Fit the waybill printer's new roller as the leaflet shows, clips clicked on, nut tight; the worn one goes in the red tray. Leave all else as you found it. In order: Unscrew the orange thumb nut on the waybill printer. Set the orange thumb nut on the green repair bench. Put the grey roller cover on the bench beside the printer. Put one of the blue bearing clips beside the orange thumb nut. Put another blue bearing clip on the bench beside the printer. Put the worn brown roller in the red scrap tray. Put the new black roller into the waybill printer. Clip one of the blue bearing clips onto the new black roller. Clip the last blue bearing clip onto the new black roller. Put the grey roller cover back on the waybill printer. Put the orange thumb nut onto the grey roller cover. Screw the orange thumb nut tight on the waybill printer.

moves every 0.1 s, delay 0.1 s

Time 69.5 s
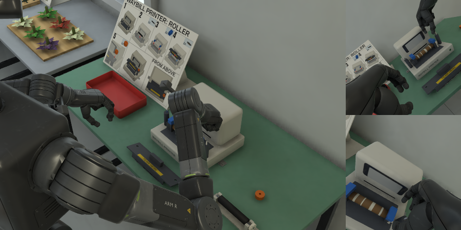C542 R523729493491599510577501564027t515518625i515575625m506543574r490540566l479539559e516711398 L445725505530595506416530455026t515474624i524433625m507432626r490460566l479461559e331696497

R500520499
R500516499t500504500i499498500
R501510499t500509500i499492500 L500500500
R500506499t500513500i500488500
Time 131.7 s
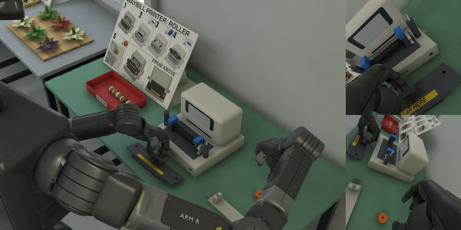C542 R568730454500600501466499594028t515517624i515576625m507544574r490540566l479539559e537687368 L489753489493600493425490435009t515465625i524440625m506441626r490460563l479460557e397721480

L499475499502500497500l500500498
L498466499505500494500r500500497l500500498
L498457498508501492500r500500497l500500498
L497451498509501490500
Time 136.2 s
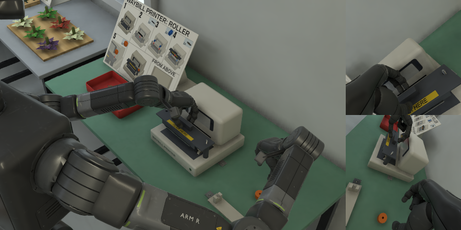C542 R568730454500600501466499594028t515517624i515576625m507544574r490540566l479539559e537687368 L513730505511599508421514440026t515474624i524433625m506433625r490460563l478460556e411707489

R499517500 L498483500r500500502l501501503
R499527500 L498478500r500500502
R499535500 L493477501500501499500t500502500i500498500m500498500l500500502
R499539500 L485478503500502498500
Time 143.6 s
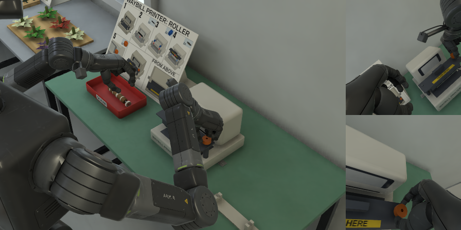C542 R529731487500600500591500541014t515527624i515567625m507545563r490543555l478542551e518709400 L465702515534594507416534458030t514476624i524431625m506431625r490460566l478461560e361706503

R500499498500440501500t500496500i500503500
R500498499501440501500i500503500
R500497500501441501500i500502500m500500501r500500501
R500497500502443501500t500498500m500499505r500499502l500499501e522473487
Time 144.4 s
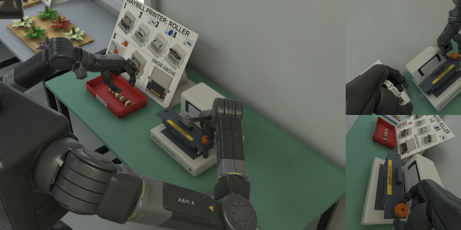C542 R529732486501600499460501592018t515524624i515570625m506544571r490540564l479539557e534692391 L466702515534594507416534458030t514476624i524431625m506431625r490460566l478461560e361706503

R499497501501462501500t500503500i500501500
R498498500501485500500t501500500i500498500
R499498499500518500500t500507498i501492498m500500499r500500499l500500499
R499499498500544500500t501514496i502484496m500500497r500500497l500500497
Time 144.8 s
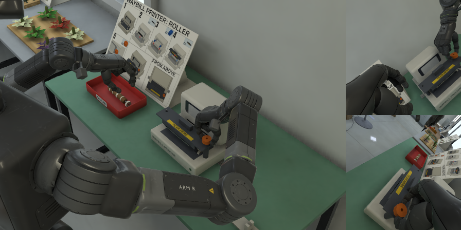C542 R529731487500600500429500570015t515526624i515569625m506544574r490541566l479539560e533691395 L466702515534594507416534458030t514476624i524431625m506431625r490460566l478461560e361706503

R499499498500555500500t502519494i502482494l501500497e490525470
R498498499501558500500t504517495m500500497r500500497e474541483
R498498499501560500500i503481494m500500497r500500497l501501497e468544496
R499498500500561500500t505517496i503482495m500500497
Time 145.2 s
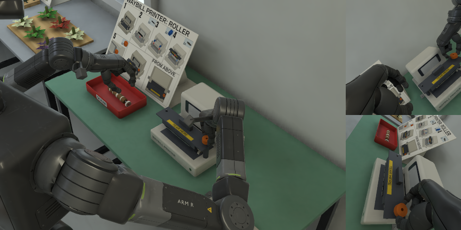C542 R529731486500600500494500600011t513529623i515566625m506544570r490540563l479539557e526704387 L466702515534594507416534458030t514476624i524431625m506431625r490460566l478461560e361706503

R499498500500562499500m500500497r500500497
R498498500500562499500m500500497r500500497l500500498
R498498500500561499500
R499498500500558499500t503512497i502487497
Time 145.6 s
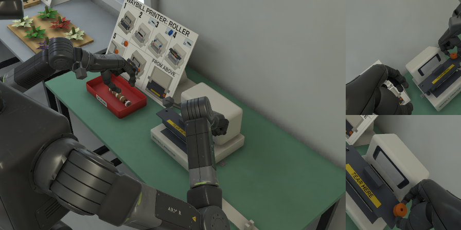C542 R529731486499600500570501571011t514529624i515566625m506544566r491540559l479540554e515712397 L466702515534594507416534458030t514476624i524431625m506431625r490460566l478461560e361706503

R499498501500544499500t501503499i501496499m500500501r500500501l500500501
R499498501500524499500t500499500i500501500
R499499500500489499500i500502500
R500499499500459499500t501499500i500502500
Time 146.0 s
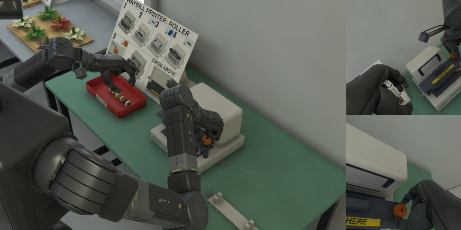C542 R529731486500600500595500530014t512527624i515568625m506544567r491540560l479540554e510714404 L465702515534594507416534458030t514476624i524431625m506431625r490460566l478461560e361706503

R501499498500443500500t501498500i500502500
R501498498500439500500t501496500i500503500
R500498499501439501500t501496500m500500503r500500502l500500502
R500498500501439501500t501497500m500500505r500500503
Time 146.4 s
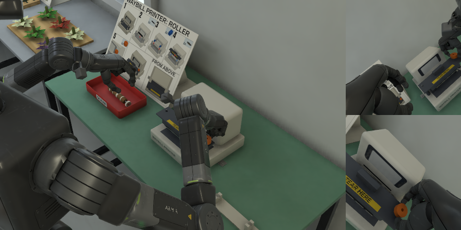C542 R529731486501600498548501588018t514524624i515571625m506544567r491540560l479540554e521709390 L466702515534594507416534458030t514476624i524431625m506431625r490460566l478461560e361706503

R500498500501440501500m500500505r500500504
R500498500501441501500t501503500i500498500m500500505r499500504l500499504
R500498500501441501500t501505500i500496500
R500497500501443501500
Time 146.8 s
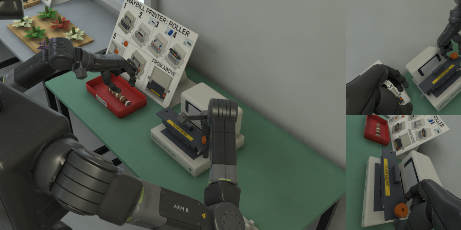C542 R529731486501600499469502595019t515523624i516571625m506543573r490540565l479539558e529699392 L466702515534594507416534458030t514476624i524431625m506431625r490460566l478461560e361706503

R499497500502455501500t500504500i499496500
R499497500501475501500t500503500i500495500
R499499499500509500500t500504499i500494499m500500499
R500499499500539500500t501511497i502488496m500500497r500500497l501501498
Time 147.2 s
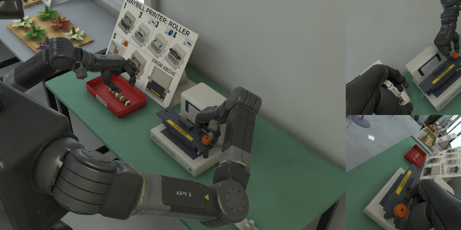C542 R529731486500600500427500568013t515527624i515567626m506543574r490540566l478539559e530696398 L466702515534594507416534458030t514476624i524431625m506431625r490460566l478461560e361706503

R500499498500556500500t502519494i503482494
R499499499500558500500m500500497l501501497
R499499499501558500500i503481494m500500497r500500497l501500498e487519486
R499498500501558500500i502481494m500500497l500500498
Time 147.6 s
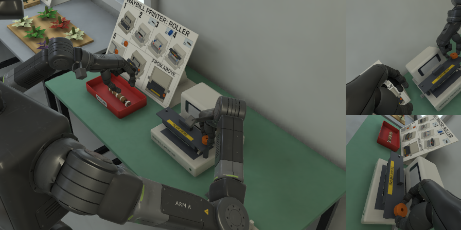C542 R529731486500600499490501600010t514529623i516566625m506544571r490540563l479540557e527702387 L466702515534594507416534458030t514476624i524431625m506431625r490460566l478461560e361706503

R499498500500560499500m500500497r500500497l500500498
R499499500500561499500m500500497r500500497l500500498
R499498500500561499500
R500498500500561499500t503515496i502485495m500500498l500500498
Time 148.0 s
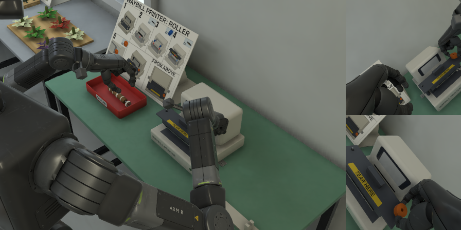C542 R529731486499600500565500576010t515529624i516565625m506544567r490540560l479540554e518711395 L466702515534594507416534458030t514476624i524431625m506431625r490460566l478461560e361706503

R499498500500550499500t501506499i501494499m500501500l500501500
R499498499500532499500t499500500i500501500m500500501r500500501l500500501
R500498499499498499500t500499500i500501500m500500502
R500499499499466500500t501498500i500501500
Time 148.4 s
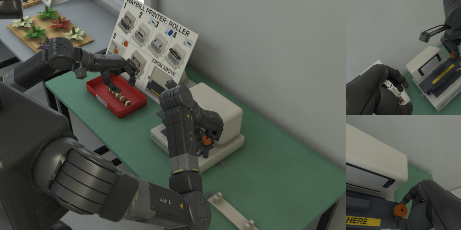C542 R528731486500600501596500528013t513528624i516567625m507544567r490540560l478540554e511713405 L465702515534594507416534458030t514476624i524431625m506431625r490460566l478461560e361706503

R501499498499445500500t501498500i500502500e530489459
R500499498500440500500t500497500i500504500
R500499499501439500500t500497500
R499499499501439501500t500497500r500500501
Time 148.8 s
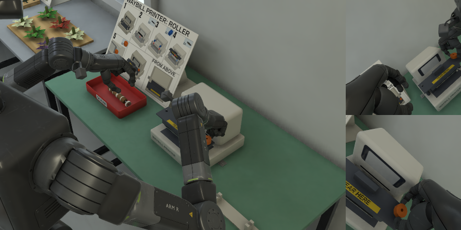C542 R529731486501600499553501585017t515525624i516570625m507544568r490540560l478540554e522708390 L466702515534594507416534458030t514476624i524431625m506431625r490460566l478461560e361706503

R500498500501440501500m500500503r500500502l501499502
R500497500501441501500t500501500i499500500m500500507r500500506l501499505
R501497500501442501500t500505500i499496500
R500498500501443501500t501504500
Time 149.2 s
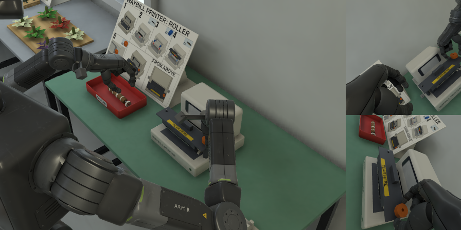C542 R529731486501600499475501597019t515523624i515571625m507543572r490540564l479539558e530698390 L466702515534594507416534458030t514476624i524431625m506431625r490460566l478461560e361706503

R499498500501452501500t500504500i500495500
R499498500501465501500t500499500i500499500
R499498499501480500500t500505499i501494499m500500499r500500499
Rt501513497i502486496m500500497r500500497l500500498
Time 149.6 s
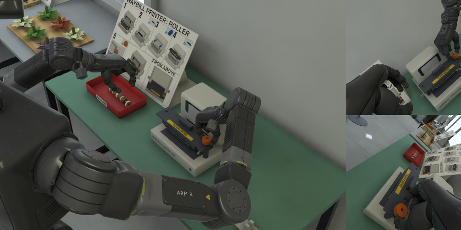C542 R529731486500600500425500566015t515526624i515568626m507544575r490540566l479539559e530694400 L466702515534594507416534458030t514476624i524431625m506431625r490460566l478461560e361706503

R499498499500498500500l501500497
Rm500500497r500500497
Rt501514496i502486496m500500497r500500497l501501497
R499499499500506500500i502485496m500500497r500500497
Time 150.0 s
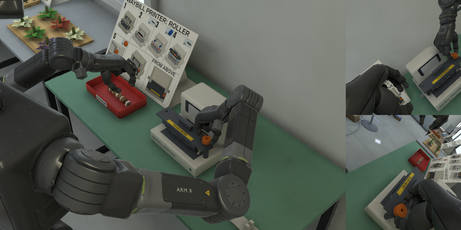C542 R529731486500600500422500563013t515528624i515566625m507544571r490540563l479539557e530694400 L466702515534594507416534458030t514476624i524431625m506431625r490460566l478461560e361706503

R500499499499526500500t502515496m500500497r500500497l500500498
R500499499499547500500m500500497r500500497l500500498
R499499499500556500500t503516496i503484496m500500497l500500498e492522467
R499499499501558499500t502519494i503481494m500500497r500501498l500501498e484527477
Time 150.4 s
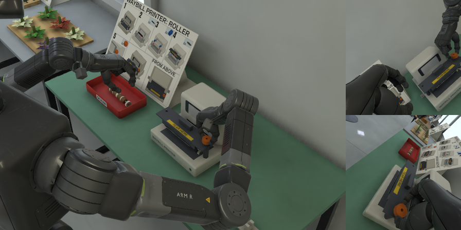C542 R529731486500600499454501589012t515528624i515566625m507544567r490540559l479540554e530698391 L466702515534594507416534458030t514476624i524431625m506431625r490460566l478461560e361706503

R499499499501560499500m500500497r500501498l500501498
R499499500500561499500t502519494i503479493
R500499500500561500500m500501498r500501499l500501499
R500499500500561500500
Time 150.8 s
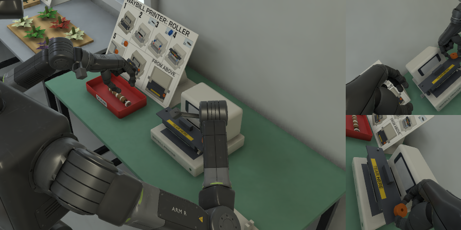C542 R529731486500600499533501594011t515529624i515566625m507544564r490541557l478541552e522708390 L466702515534594507416534458030t514476624i524431625m506431625r490460566l478461560e361706503

R500499500500561499500
R499499500500559499500t501515496i502485496
R499499499499546499500t501505499i501495499
R500499499499526499500t500499500i500501500
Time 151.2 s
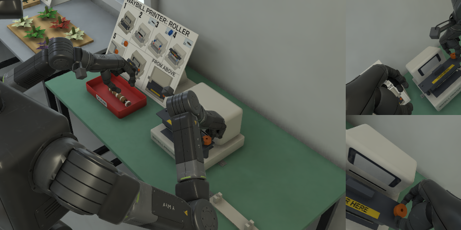C542 R529731486499600501591500541012t515528624i515566625m507545563r490541557l478541551e510714404 L465702515534594507416534458030t514476624i524431625m506431625r490460566l478461560e361706503

R500499499499492499500i500501500
R500499499499461500500t501499500i500502500
R501499498499443500500t501498500i500502500
R501499498500439500500t500495500i500504500m500499502r500499502l500499501
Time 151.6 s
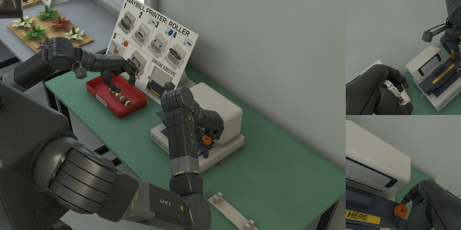C542 R529731486500600499581500558015t515526624i515568625m507545563r490541557l478541551e515712397 L465702515534594507416534458030t514476624i524431625m506431625r490460566l478461560e361706503

R500499499501439500500m500499506l500500503
R499498499501439501500m500498507r500499506l500499503
R500498499501440501500i500501500m499499507r500500504l501498506
R500498500501441501500t500503500i500497500m499500506r499500507l501498506
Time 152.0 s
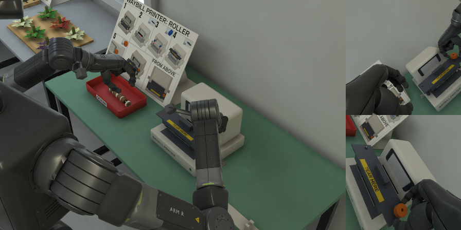C542 R529731486501600499501501600021t515522624i515572626m507543570r491540562l478540555e526704388 L466702515534594507416534458030t514476624i524431625m506431625r490460566l478461560e361706503

R500498500501441501500t500505500i500494500
R499498500501441501500
R499498500501453501500t500504500i500495500r500500501
R499498500501471501500t500504500i500499499
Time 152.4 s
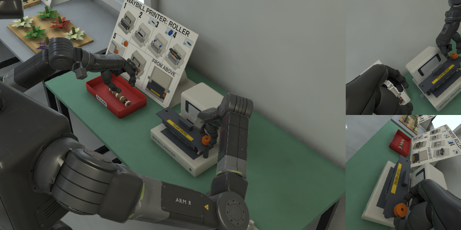C542 R529731486501600500437501578015t515526624i515568626m506543574r490540566l479539560e530696397 L466702515534594507416534458030t514476624i524431625m506431625r490460566l478461560e361706503

R499498499500505500500t500503499i501494498r500500499
R499499499500537500500t501510497i502487496m500500498r500500497l500500498
R499499498500555500500t501517495i503481495m500500497l501500497
R499498498500558500500t503518495i503481495m500500497r500500497e492518473
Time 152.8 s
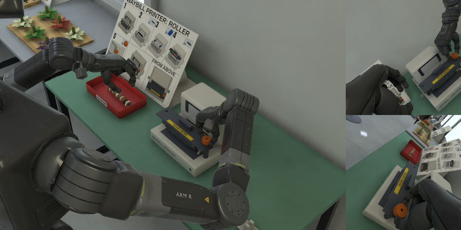C542 R529731486500600499451501587011t514528624i516565625m506543573r490540564l479539559e529699391 L466702515534594507416534458030t514476624i524431625m506431625r490460566l478461560e361706503

R499498499500559500500i502481494m500500497r500500497l501501497
R499499499500559500500m500500497r500500497
R499499499501560499500i502481493m500500497r500500497l500500498
R499499499500560499500i503481494m500500497r500500497l500500498
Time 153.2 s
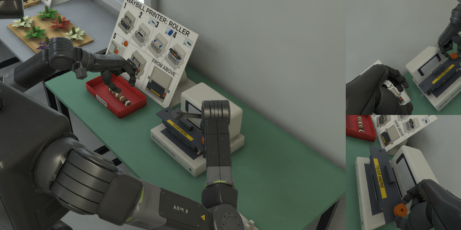C542 R529731486500600499528501596010t514529624i515565625m506544569r490540561l479540555e523706389 L466702515534594507416534458030t514476624i524431625m506431625r490460566l478461560e361706503

R499499500500561499500m500500497l500500498
R500499500500561500500t503515496i503483495
R499498499500551499500t501507498i501493498m500500499
R499498499499535499500t500501500i500501500m500500502r500500501l500500501
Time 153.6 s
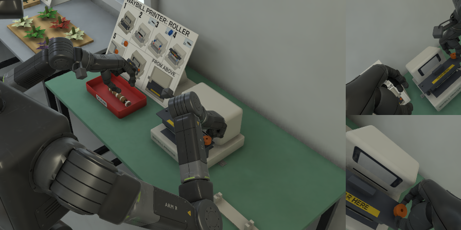C542 R529731486499600501589500546011t515528624i515564625m506544566r490540559l479540553e512713403 L466702515534594507416534458030t514476624i524431625m506431625r490460566l478461560e361706503

R499499499499503499500t500499500i499501500
R500499499499469500500t501498500i500501500
R501499498500447500500t501498500i500502500
R501498498500439500500t500496500i500503500e533484458
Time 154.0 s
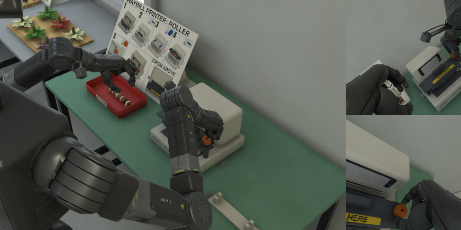C542 R529731486500600499585500553015t515526624i515568626m506543568r490540560l478540554e516712397 L465702515534594507416534458030t514476624i524431625m506431625r490460566l478461560e361706503

R500499499501439500500t499495500i500505500m500500502r500500502l500500502
R499498500501439501500t500496500i500503500m500501503r500501504l500500503
R499498500501441501500t500498500i500502500m500501504r500500504l500500503
R500497500501441501500t500501500i500499500m500500505r500500504l501499504
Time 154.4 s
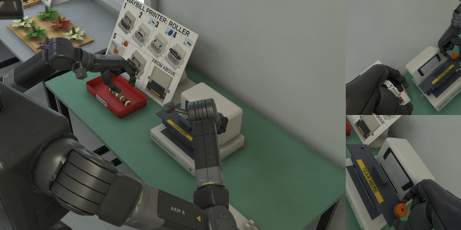C542 R528731486501600499517501599022t515521624i515572626m506544570r490540562l478540556e527703387 L466702515534594507416534458030t514476624i524431625m506431625r490460566l478461560e361706503

R500498500501442501500t500505500i500494500r500500503
R501498500501442501500
R500498500501449501500t500505500i500494500
R499498500501464501500t500504500i500499500
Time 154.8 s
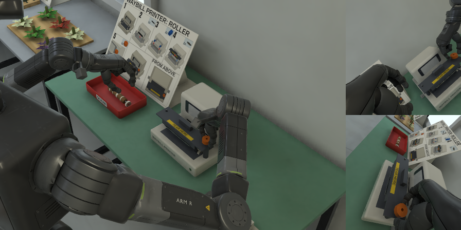C542 R529731486501600500441501581016t515526624i515569626m506544574r490540566l479539560e531695396 L466702515534594507416534458030t514476624i524431625m506431625r490460566l478461560e361706503

R498498499500492500500t500501500i500496499
R499499498500526500500t501507498i502489497m500500498r500500498l500501499
R499499498500550500500t501510498i502488497m500500497r500500497l501500497e497516467
R499499498500558500500t502511497i502488497m500500497e488525472
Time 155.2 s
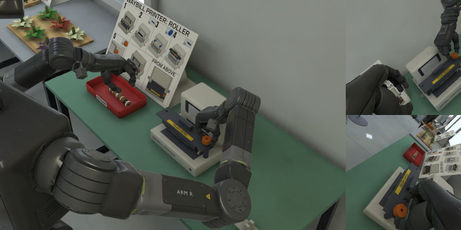C542 R529731486500600499444501583013t514527624i515567625m506544573r490540565l479539559e530697392 L466702515534594507416534458030t514476624i524431625m506431625r490460566l478461560e361706503

R499498499500558500500t503512497i502485496m500500497r500500497l501500497
R499499499501560500500t503514496i502482495m500500497r500500497l500500497e480526494
R499498500501561499500t504515496i503480494m500500497
R499498500500562499500t503516495m500500497r500500497l500500498
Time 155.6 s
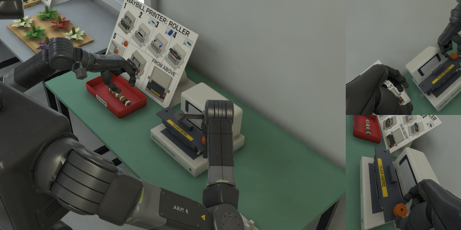C542 R529731486500600500521501598012t514529624i515566625m506544569r490540561l479539555e523707389 L466702515534594507416534458030t514476624i524431625m506431625r490460566l478461560e361706503

R499498500500561499500m500500497l500501498
R499498500500561499500t503517495m500500497r500501497l500501498
R499498500500555499500t501510498i500489497m500500499r500500499l500500499
R499498500500540499500t500501500i500499500m500500502r500500501l500499501
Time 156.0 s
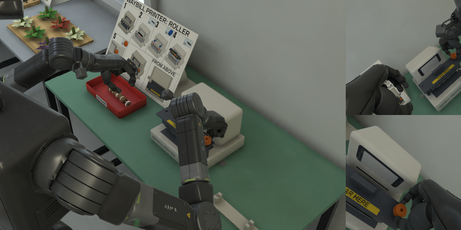C542 R529731486500600500586501551012t515528624i517565625m507544566r491540558l479540553e511714402 L466702515534594507416534458030t514476624i524431625m506431625r490460566l478461560e361706503

R499498500500513499500t500499500i500501500
R499499499500479500500t501499500i501502500
R500499499500453500500t501499500i500502500r500500501
R501499498500441500500t501498500i500503500e532486457
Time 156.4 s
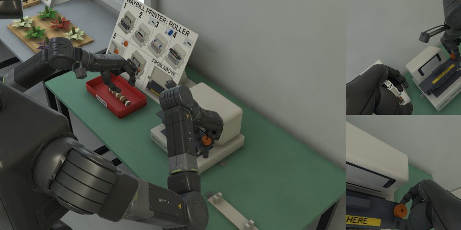C542 R528731486500600500588500548015t514526624i516568626m507544568r491540560l479539554e513713399 L465702515534594507416534458030t514476624i524431625m506431625r490460566l478461560e361706503

R500498498501439500500t500496500i499504500m500500502r500500502l501500502
R500498499501439501500t500496500m500500504r500501503
R500498500501439501500m500500505r499501503l500500502
R501497500501442501500r499501503l500500502
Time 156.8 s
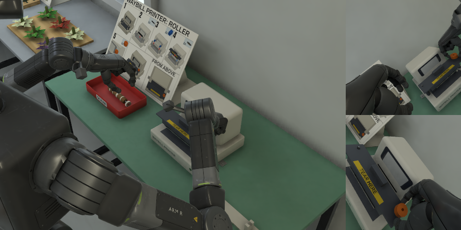C542 R528732486500600498522501597020t514523624i516572626m507544571r491540562l479539556e525705388 L466702515534594507416534458030t514476624i524431625m506431625r490460566l478461560e361706503

R501497500501442501500t500505500i499495500m500500503r500500504l500500504
R500498500501440501500
R499498501502446501500i500494500
R499498501501459501500t501500500i500497499
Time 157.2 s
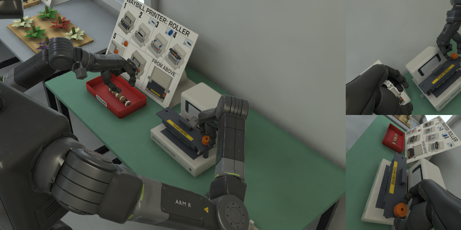C542 R529732486501600499445501584015t515526624i515569626m507543574r490541566l479539560e530697396 L466702515534594507416534458030t514476624i524431625m506431625r490460566l478461560e361706503

R499498500501476501500t501506499i501491498m500500499r500500499l500500499
R499498499500489500500t501514497i502485496m500500497r500500497l500500498
Rt501521494i503480494l501500497
Rm500500497r500500497
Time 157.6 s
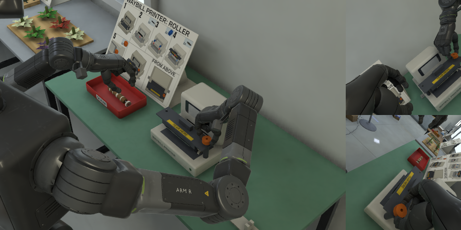C542 R529731486500600500423500563012t515528624i515565625m507544572r491541565l479539558e530694401 L466702515534594507416534458030t514476624i524431625m506431625r490460566l478461560e361706503

Ri503480494m500500497r499500497l501501497
R499498499500502500500i503481494m500500497
R500499499500519500500t501517495i503482494m500500497r500500497l500500498
R500499498500541500500t501515496i503485495m500500497r500500497l500500498
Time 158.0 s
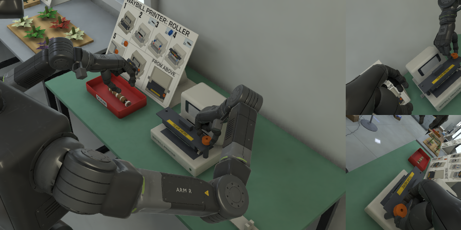C542 R529731486500600500424500565011t515528624i515565625m507544569r490541561l479540555e530695399 L466702515534594507416534458030t514476624i524431625m506431625r490460566l478461560e361706503

R500499498500555499500t501513496i502487496m500500497l500500498e496518464
R499499499500558500500t502511497i501488497m500500497r500501497l500501498e487525474
R499499499501558500500t503511497i501487496m500500497l500501498e480529487
R500499499500560500500t504512497i502486496r500501498
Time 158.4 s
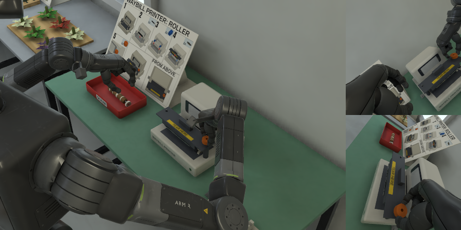C542 R529731486500600499486501599011t513529624i515565625m507544565r490541558l479540553e526704388 L465702515534594507416534458030t514476624i524431625m506431625r490460566l478461560e361706503

R500499499500561499500i502487496m500501498r500501498l500501499
R500499500500562499500
R499499499500562499500t502514496i502485496r499501499l500501499
R499499499499561499500i502486496
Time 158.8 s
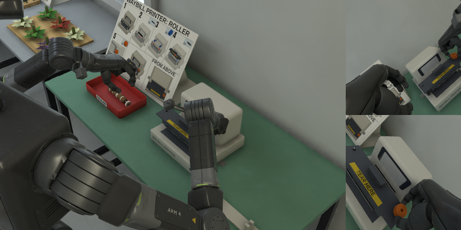C542 R529731486499600500564500577012t515528624i515565625m507545563r490542556l478541551e515713395 L466702515534594507416534458030t514476624i524431625m506431625r490460566l478461560e361706503

R499498499499551499500t501506499i501494499r500501500
R499498499499534499500t500499500i500501500r501500500l500499501
R500498499499502499500i500501500
R500499499499468500500t501499500i500502500
